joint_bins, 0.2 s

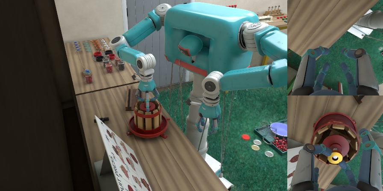R joints 62 24 -68 104 -114 95 124, 366 -47 1001, 0 0 -100, -79 62 0, 25, tips 0 -19 111, 75 0 121, 0 19 111, -75 0 122. L joints 73 76 -93 132 -104 67 -34, 324 292 1019, 1 0 -100, -31 -95 0, 44, tips 0 29 123, 28 0 123, 0 -29 123, -28 0 123. Torso joints 602. Base. Camera 986 734 1664, -51 -67 -53, -78 62 -3

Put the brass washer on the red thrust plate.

128 128 128 128 127 128 128 21 128 128 128 128 128 128 128 128 128 128 128 128 128 128 128 128 128 128 128 89 128 128 128 128 128 128 128 128 128 128 128 128 128 128 128 128
